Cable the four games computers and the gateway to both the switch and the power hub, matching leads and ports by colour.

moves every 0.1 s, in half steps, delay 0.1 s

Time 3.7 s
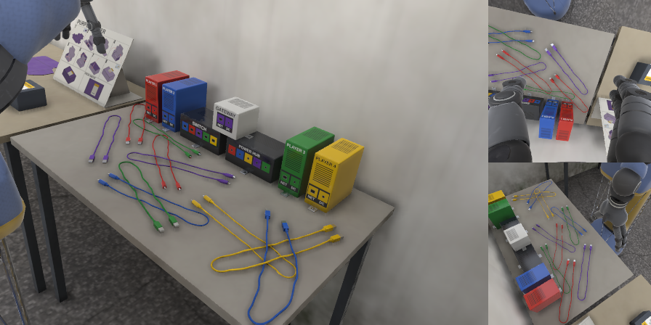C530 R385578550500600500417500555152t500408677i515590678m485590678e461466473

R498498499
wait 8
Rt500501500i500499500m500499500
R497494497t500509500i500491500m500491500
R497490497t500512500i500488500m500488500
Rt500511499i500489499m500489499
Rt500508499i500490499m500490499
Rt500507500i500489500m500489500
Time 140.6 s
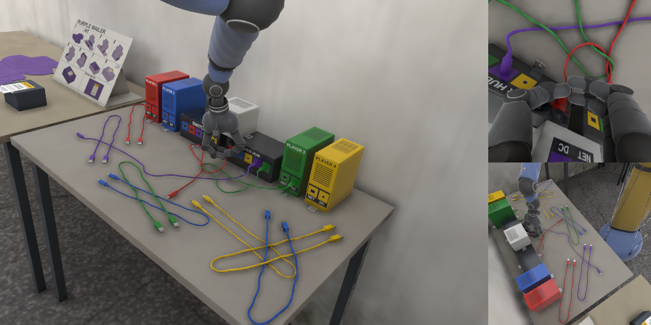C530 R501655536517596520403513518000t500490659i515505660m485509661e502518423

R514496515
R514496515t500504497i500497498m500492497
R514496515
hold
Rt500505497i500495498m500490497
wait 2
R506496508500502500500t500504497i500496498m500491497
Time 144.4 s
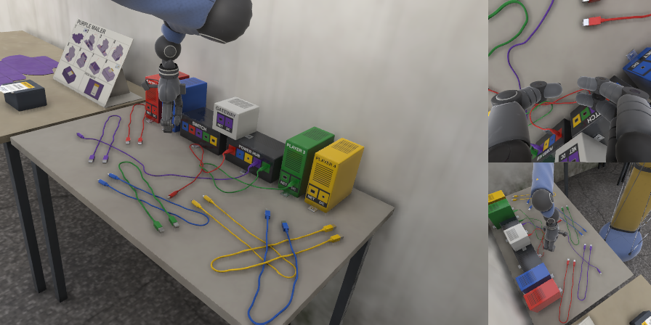C530 R452642551504600505511494599023t500477659i515522660m485522660e490530448

R434502536498570506500e467492565
R434504536499570504500e461502563
R435508534499570504500e457520556
R435512534499568504500e455532551
R445512529499558504500e458536541
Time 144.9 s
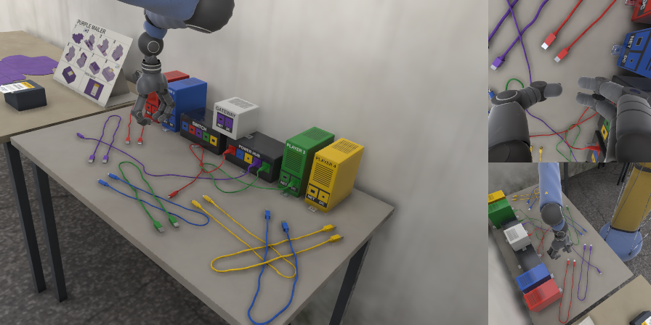C530 R436644561502600502567498574023t500477659i515522660m485522660e481529464

R454508525499548502500e458552527
R468504515499534502500e462566509
R481504509499520502500e467566498
R493500502500508500500e478544495
Re488522498
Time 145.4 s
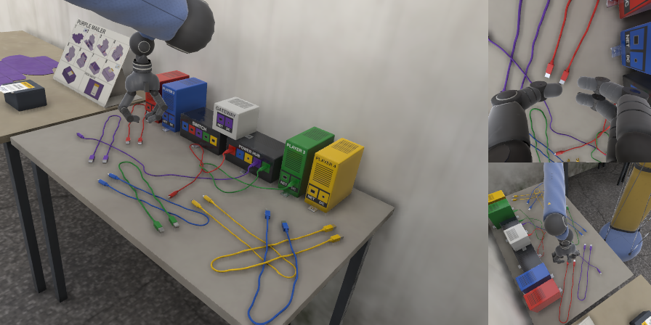C530 R427646566499600500588501548023t500477659i515522660m485522660e472542469

hold
hold
R491504501
R482510503500496500500e494494513
R467522504500492500500e490486524
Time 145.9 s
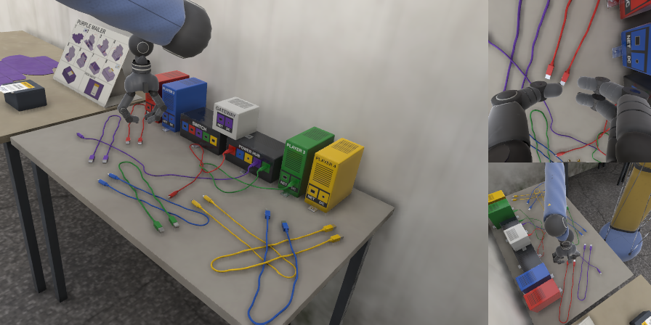C530 R426647567500600500587500548023t500477659i515522660m485522660e470545469

R458528506500490500500e486482531
R450538507500490500500e473498531
R451538508502490501500
R456540505502490501500
R468540502501492498500
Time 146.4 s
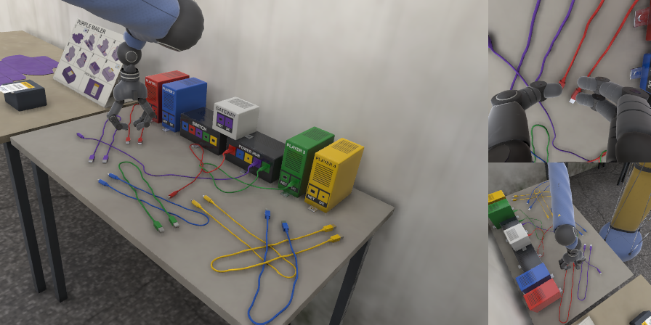C530 R416657569500600500583500556023t500477659i515522660m485522660e466543476

R480536502
R492530500
R499520497502500501500
R496510499
hold
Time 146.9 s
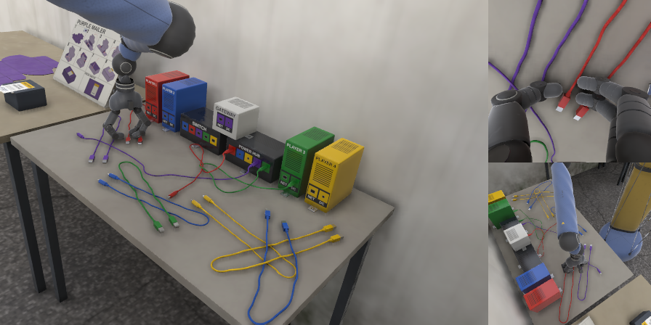C530 R412665570500600500581500558023t500477659i515522660m485522660e461548478

hold
R499496497
hold
hold
hold
R499494496
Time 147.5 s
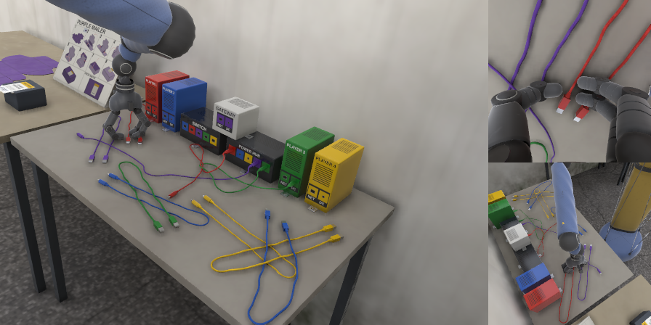C530 R412666570500600501581500558023t500477659i515522660m485522660e461549478

R500492492
R500494492
R500496492
R500498494
R499500497
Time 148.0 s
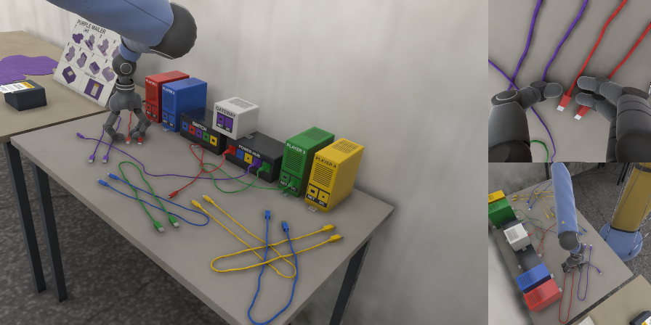C530 R413665569500600501581500558023t500477659i515522660m485522660e462548477

hold
hold
hold
hold
Rt500504500i500495500m500495500
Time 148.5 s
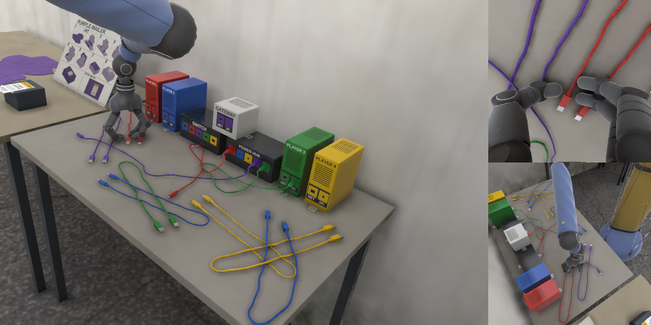C530 R413666569500600501581500558023t500477659i515522660m485522660e462549477

hold
Rt500504500i500495500m500495500
Rt500503500i500495500m500495500
Rt500503500i500495500m500495500
Rt500503500i500495500m500495500
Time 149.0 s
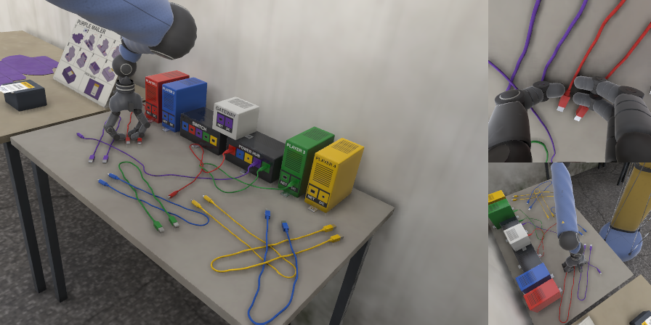C530 R413666569500600501581500558013t500481659i515516660m485516660e462548477

Rt500504500i500495500m500495500
Rt500504500i500495500m500495500
Rt500504500i500495500m500495500
Rt500499500i500494500m500500499
Ri500494499m500500499
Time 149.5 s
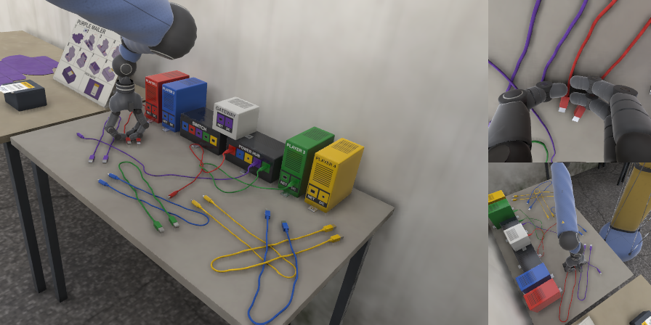C530 R413666569500600501581500558003t500485659i515510661m485511661e462548477

Rt500502499i500499499m500498499
Rt500508496i500496496m500493497
Rt500513493i500492494m500489495
Rt500516490i500489492m500487492
Rm500487493
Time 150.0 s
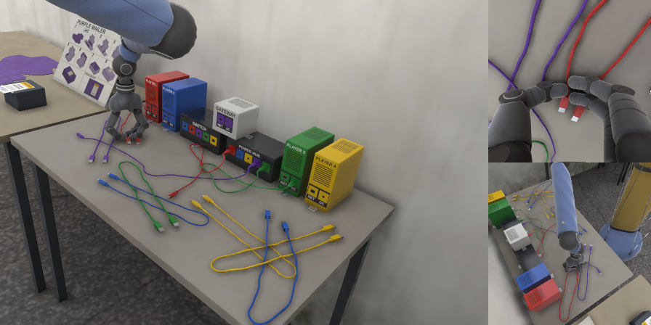C530 R413666569500600501581500558000t500486658i515506660m485510660e462548477

Ri500490494
hold
Rt500510494i500492496m500490495
Rt500507496i500495498m500492497
Rt500506497i500496498m500494497
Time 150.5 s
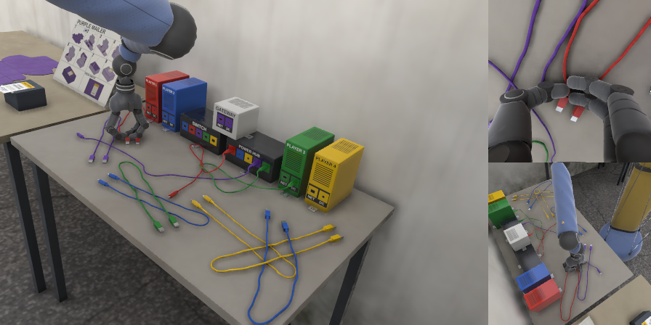C530 R413666569500600501581500558000t500488658i515505659m485509660e462548477

Rm500493497
hold
hold
R499492497
R499488497
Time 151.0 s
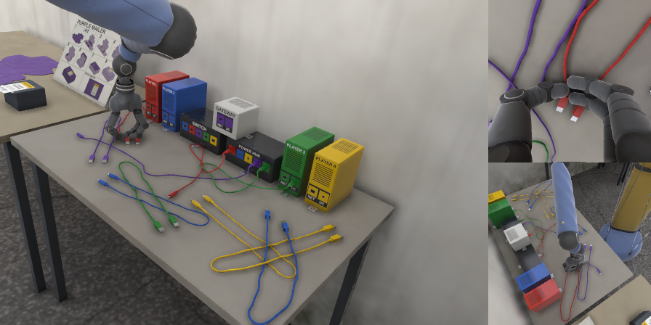C530 R413666569500600501581500558000t500487658i515505659m485509660e462548477

R499482497
R499478497
R499470497
R499464497
R499460497
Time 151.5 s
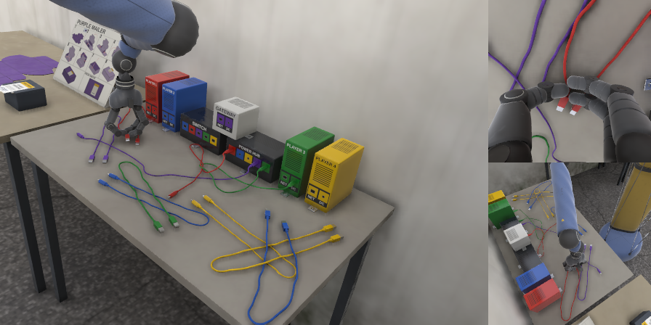C530 R413662569500600501581499558000t500487658i515505659m485509660e463547476

R498462499
R496468499
R496476499
R498486499
R498492499
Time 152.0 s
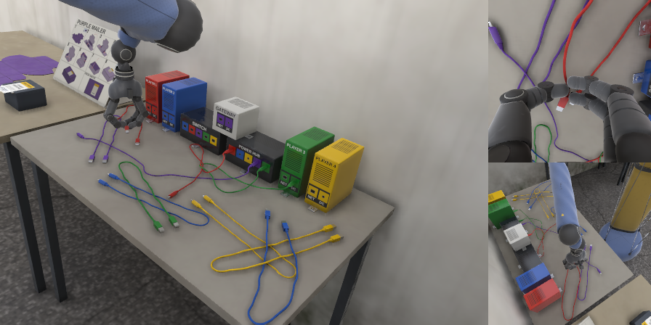C530 R413654568500600501581499558000t500487658i515505659m485509660e465544476

R499496497
hold
hold
hold
R496494501500492500500e500480515
R494492505499482497500e500466521
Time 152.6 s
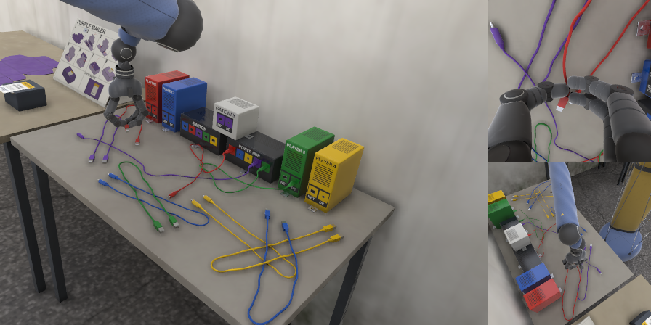C530 R413653568500600501581500559000t500487658i515505659m485509660e465544476

R493486510499466497500t500507496e492470527
R491484514499452497500e488468532
R488478519497438497500e482456543
R486474523497430495500t500509495i500494497m500491496e478442552
R485474522495426494500t500510494i500493496m500490495e472436556
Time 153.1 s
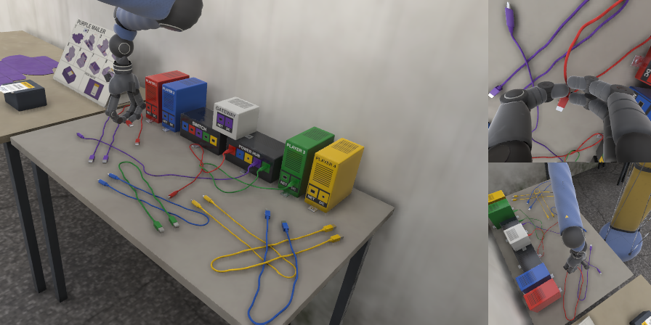C530 R411650573502600500551499586000t500487658i515505659m485509660e464534484

R486476523495424496500t500512493i500492495m500489494e471440552
R486478523493424496500t500513492i500491494m500488493e467460544
R486480523493426496500t500514491i500489494m500487493e465474539
R485488522493426496500t500514491e461484538
R486494525493424496500e459488537
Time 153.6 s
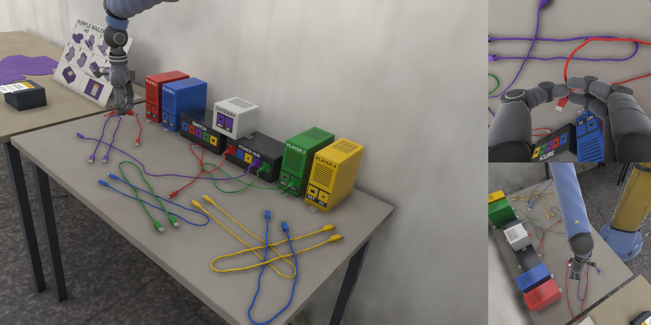C530 R408646579507600498487503599000t500488658i515505659m485509660e457521496

R483502526490426497500m500486493e453492538
R483508526490426497500m500486492e451494537
R483510526490426497500t500515490e449494536
R486510525490426497500
R489512528490434497500
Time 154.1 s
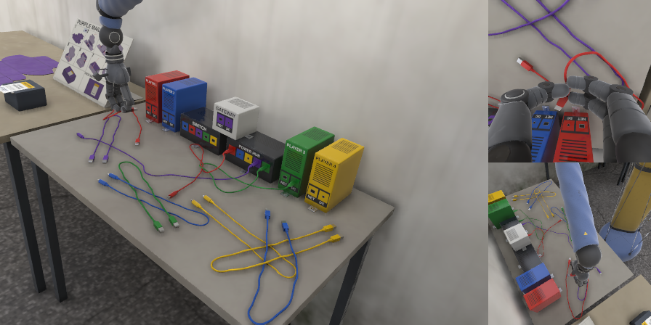C530 R404648586512599496428512568000t500488659i515504660m485509661e446518505

R495516528492446498500
R500522525494462498500
R508520521496476499500
R508516515t500514492i500490494m500487493
R508510509t500512493i500491495m500489494
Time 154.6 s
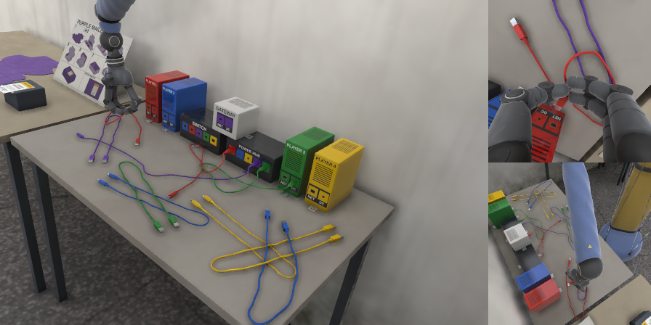C530 R405653594515599495408516536000t500488659i515504659m485509661e435518511

Rt500509495i500494497m500491496
Rt500507496i500495497m500492496
R499496497503498499500
hold
R499496497500500500500
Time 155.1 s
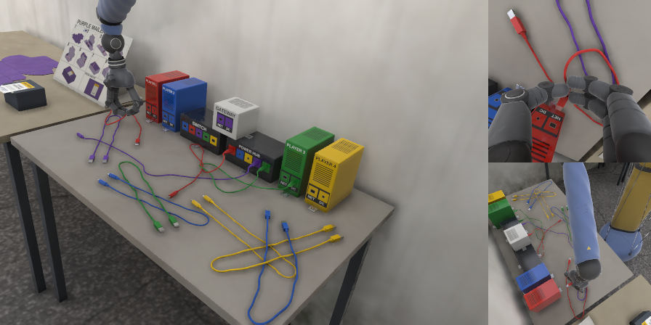C530 R406655595516599496408516536000t500488659i515504660m485509661e434519511

hold
hold
hold
R505498506501498498500
R512498514501494498500
R521498526501492496500
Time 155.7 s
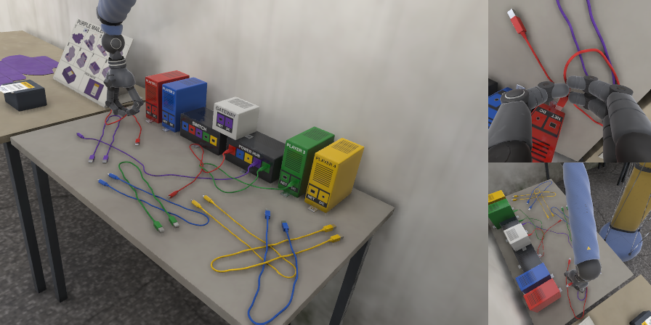C530 R406655595516599495408516535000t500488659i515504660m485509661e434519512

R527496534504492495500
R525496533503494497500
R521496526503496499500
R514498515504498501500
R510500509
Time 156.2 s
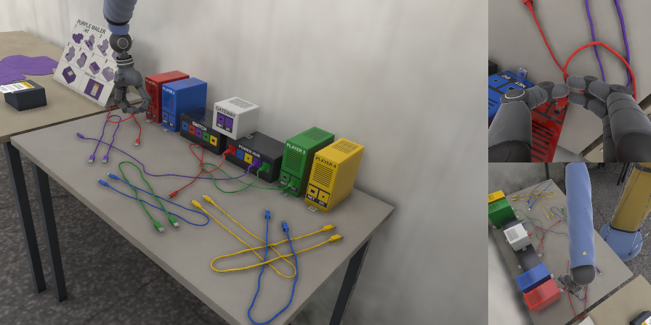C530 R412655603518598498406518530000t500488659i515504660m485509661e430519514

R507500504504500501500
R505498506506500502500t500508495
R506498506510500503500t500510494i500493496m500490495
R508498507514500502500t500511493i500492495m500489494
R510498507515500500500t500512492i500491494m500488493e524496489
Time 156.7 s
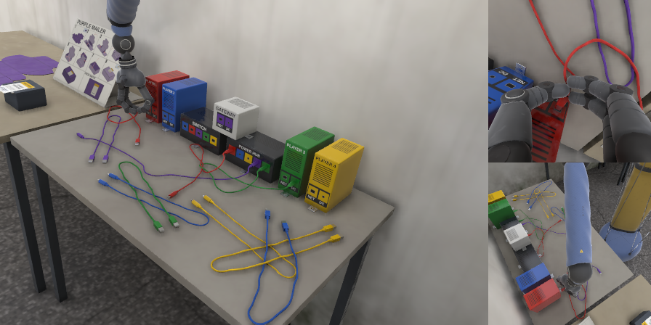C530 R414656605516599502406515530000t500488659i515505660m485509661e433520512

R510494507511500499500t500513491i500489494m500486492e515496492
Rt500515490i500488493m500485491e503500499
R510496507502500501500
R510496507t500514491
hold
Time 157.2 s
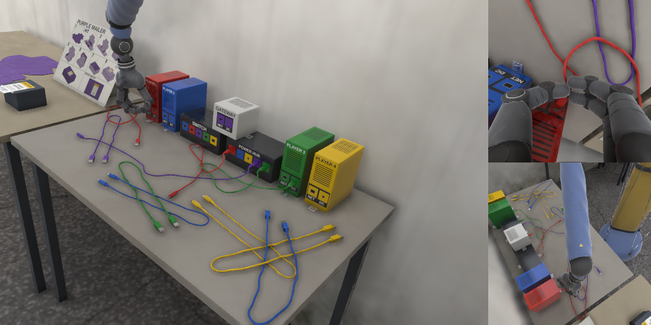C530 R413656605516598509406513531000t500489658i515505659m485509661e438519510

hold
R510496503
R505496497
R500496492
R492496485497500501500
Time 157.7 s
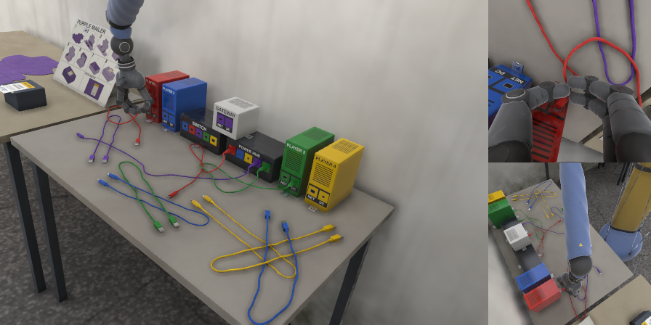C530 R414656605516598510406513531000t500489659i515505660m485509661e439518509

R482494476496500501500
R472494468494500500500t500513491i500489494m500486492
R469492465492500500500t500510494i500492496m500489494
R469494465489500501500t500507496i500494497m500492496
R477496474491500501500
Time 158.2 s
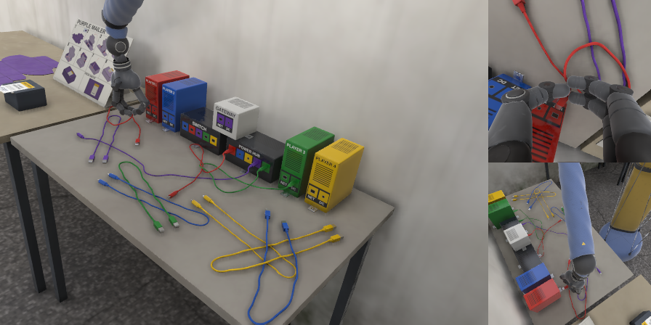C530 R409655599516599506406514531000t500489659i515505660m485509661e439518509

R483498480494500500500
R489496488
R494496494498500499500
hold
hold
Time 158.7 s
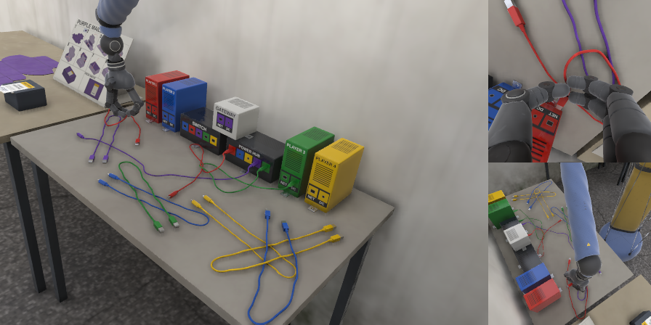C530 R406655595516599501406515530000t500489659i515505660m485509662e438519510

hold
R506494508499500497500
R515492517495498494500
R524492531495498490500
R528492536497498491500
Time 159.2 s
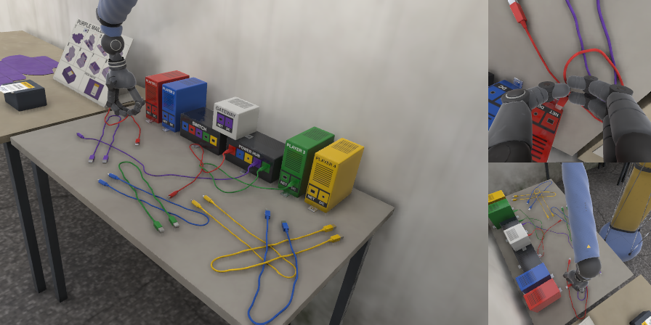C530 R407655597517599499406517529000t500489659i515505660m485509662e435519511

R524494531t500508495m500491495
R521494521
R513498512504498501500t500507495
R508498509506498502500
R507500504510500501500
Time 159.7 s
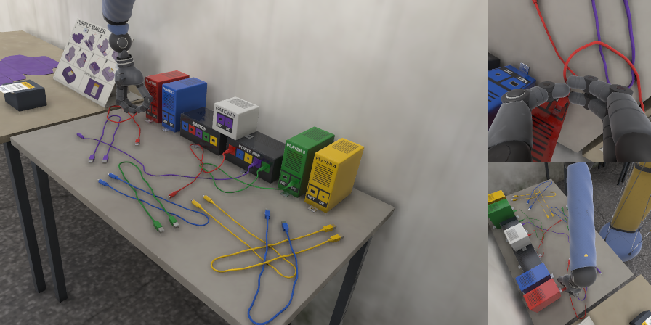C530 R413655604520598498406520528000t500488659i515505660m485509662e428519515

R505498504515500500500
R505496504515500500500t500509494i500493496m500490494
R505496504510500501500t500511494m500489494
R505496506506500500500t500512493i500491495m500487493e503498499
Rt500513492i500490494m500486492
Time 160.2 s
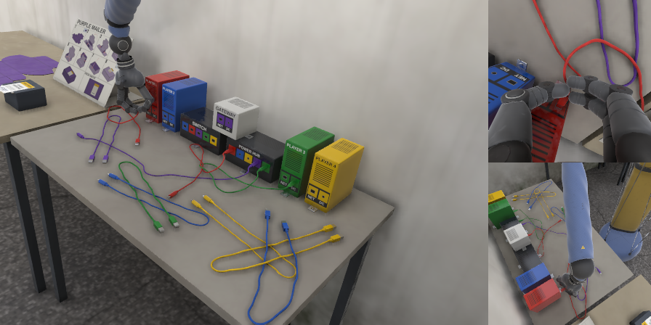C530 R414655605520598508406517529000t500488659i515504660m485510662e436519511

Rt500514490i500489493m500485491
Rt500515490i500488493
Rt500517488i500487491m500483489
R504494501501500496500t500518487i500485491m500482489
R503496503502500492500
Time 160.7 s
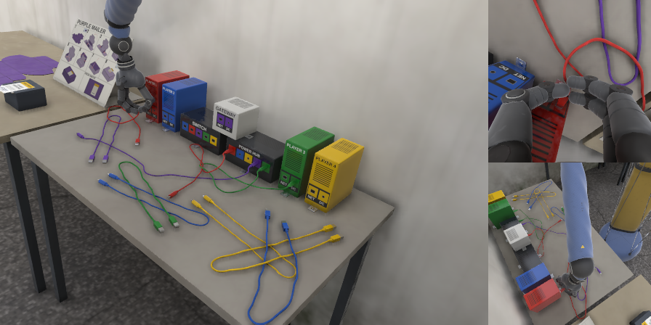C530 R415655606520598509406516529000t500489659i515505660m485510662e436518511

R506496506502502488500
R510496509502502486500i500485490
R512494514
R517494518
R521494519
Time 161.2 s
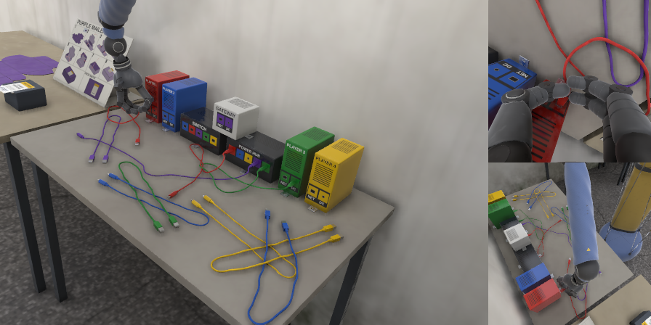C530 R415655606527596510407523529000t500489659i515505660m485510662e433518513

R524494522
R521496519501502498500
R521496521
hold
hold
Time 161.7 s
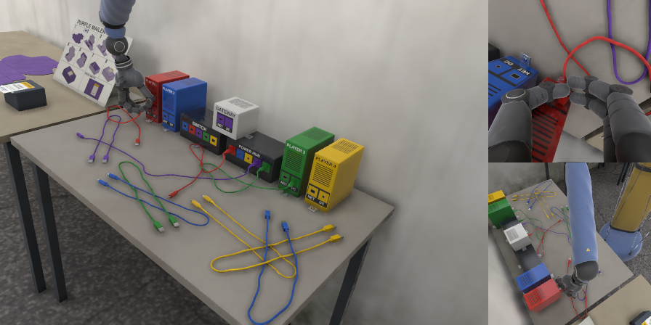C530 R416655607527596510407523529000t500489659i515505660m485511662e432519513

hold
R509496511t500516489i500488492m500483490
R501496503t500505495i500499497m500494495
R498496499t500492500i500512499m500506497
R499496497t500488500i500517501m500511499
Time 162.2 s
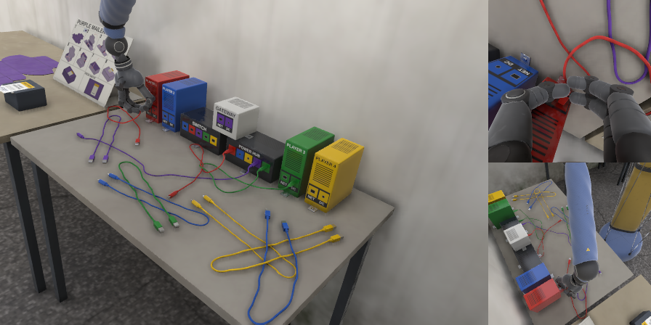C530 R416655607528595511408524530000t500489658i515505659m485511661e432519513

R497492497t500486502i500518502m500512500
R495490494t500488502i500511501m500508501
Rt500495501i500503500m500503500
R494494492t500501500
hold
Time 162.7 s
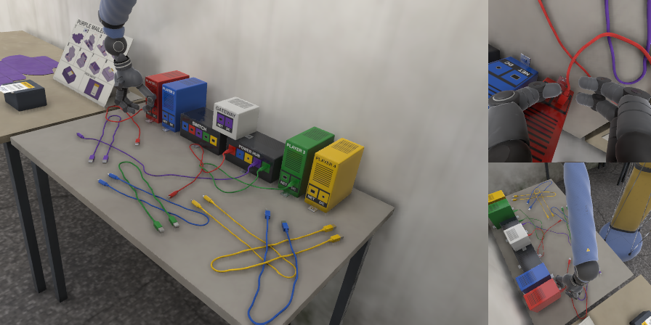C530 R415655607528595511408524530026t500474659i515523660m485522660e433518513

Ri500499500
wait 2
R497492497
R494486494
R490476486499500502500
R484466478498500506500
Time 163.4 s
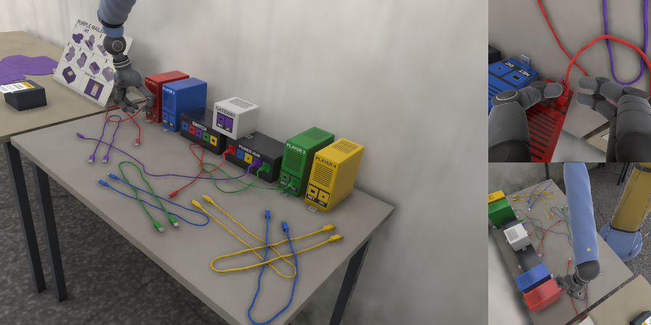C530 R415654606528595510408524530023t500477659i515522660m485522660e434517512

R479458468496506511500
R477456461497512516500
R483462455499526516500e541488477
R492470453502540515500
R501482456504554514500
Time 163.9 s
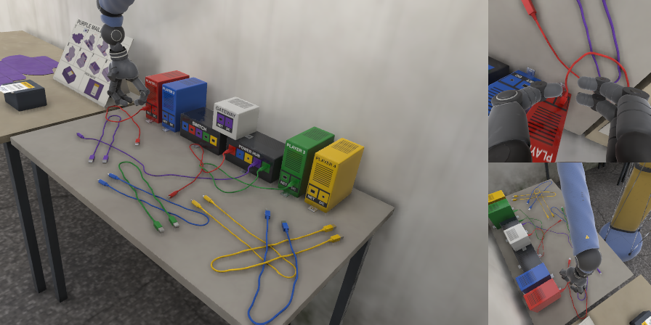C530 R410645598519598508409515539023t500477659i515522660m485522660e444513508

R513490460505564512500
R518494462505568510500
R518492462508568509500
R519494460506568508500e535514469
R518494462506570508500e532512470
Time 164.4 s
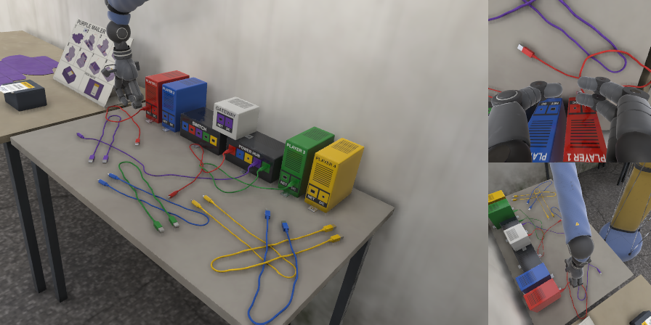C530 R413642588512599505442503581023t500477659i515522660m485522660e455516499

R516496463504570508500e528514471
R518500462504570508500e529518469
R516502463504570508500
R518506462502568507500
R518506464502568507500
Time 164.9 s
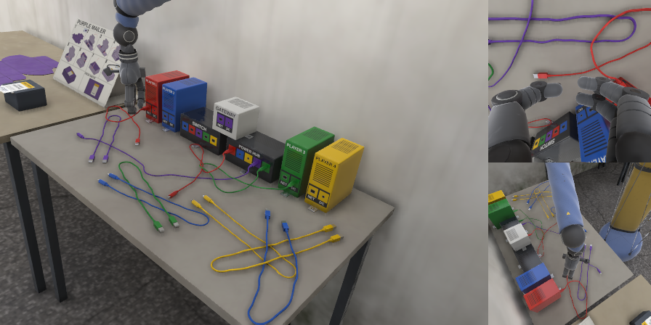C530 R418643579508600503501497600023t500477659i515522660m485522660e464519490

R518506464502570507500
R516506463500570506500
R516508463500568506500e522512471
R515506467500560506500
R513504471499552504500
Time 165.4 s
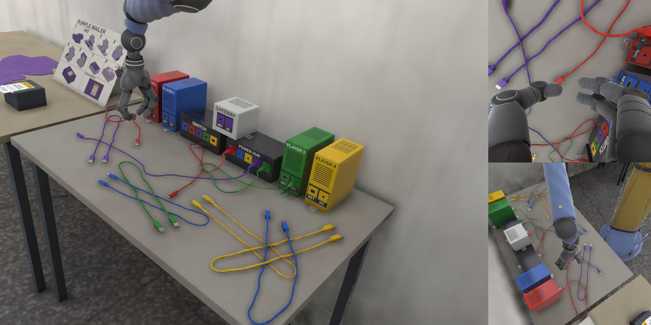C530 R422645570503600501559498581023t500477659i515522660m485522660e471523481

R508502480499538504500
R504502487499524502500
R502498492500512500500
hold
hold
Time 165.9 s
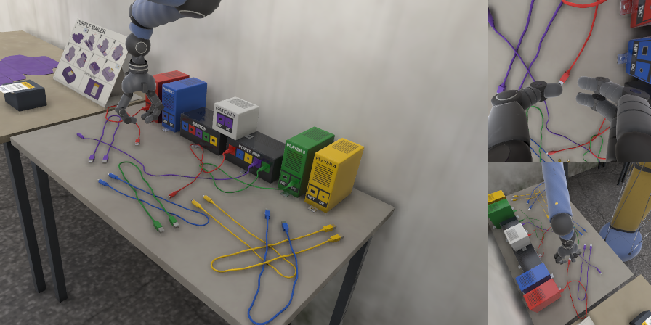C530 R425647565500600500581500559023t500477659i515522660m485522660e475524476

hold
hold
R496506501
R493516502
R487532507
R484546510
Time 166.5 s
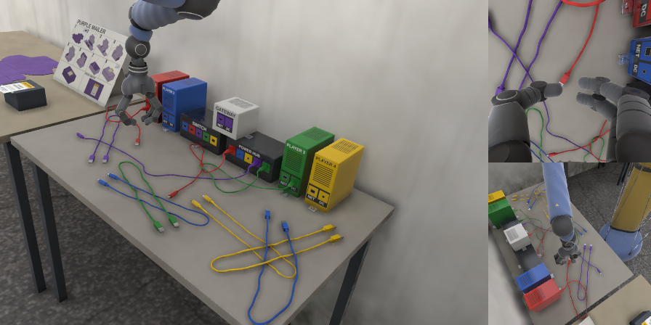C530 R424649566500600500581500559023t500477659i515522660m485522660e474525477

R484552512
R487550508e474526517
R490544505502500501500e479520512
R496538501
R499528497
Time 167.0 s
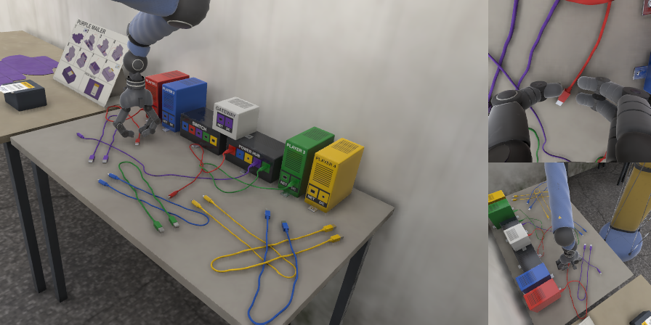C530 R421663569500600500581500559023t500477659i515522660m485522660e468532481

R499520497
R497512497
R495510496i500501502
Ri500502503
Rt500503499i500500502m500498500
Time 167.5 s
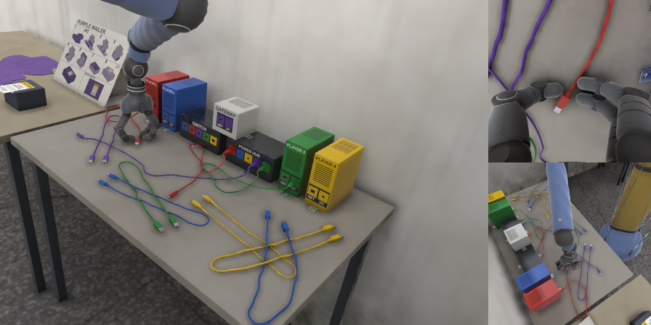C530 R422666569500600501581500558022t500477658i515521657m485522660e467534480

Rt500505498i500498501m500495499
Rt500506497i500497500m500494498
Rt500504498i500497501m500496499
Rt500496502i500502504m500503502
Ri500503506m500506503
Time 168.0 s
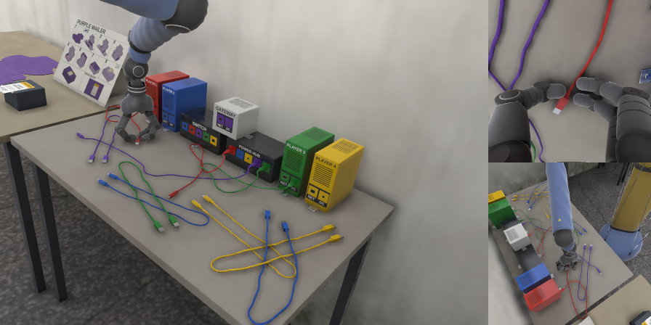C530 R422666569500600501581500558013t500483656i515519656m485517658e467534480

Rt500501503i500505505m500499503
R492504493i500504504m500497502
R492504493t500505501m500496501
Rt500505500m500495500
R493504496i500502502m500495500
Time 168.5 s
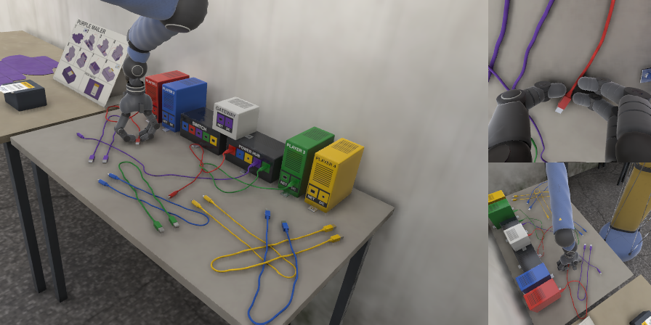C530 R421666568500600501581500558013t500483659i515522658m485516660e467534480

Rt500503500m500495500
Rt500503500m500498500
R495504496t500500499i500500502m500498499
Rt500506496i500495500m500493497
Rt500511492i500491498m500489494
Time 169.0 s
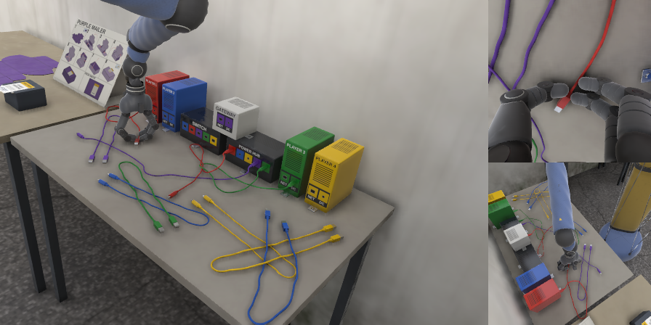C530 R421666568500600501581500558009t500487658i515523658m485513660e467534480

Rt500512492i500490498m500488494
Rt500510494i500492498
Ri500494499m500490495
R495496496
R497492497t500507497i500497501m500491497
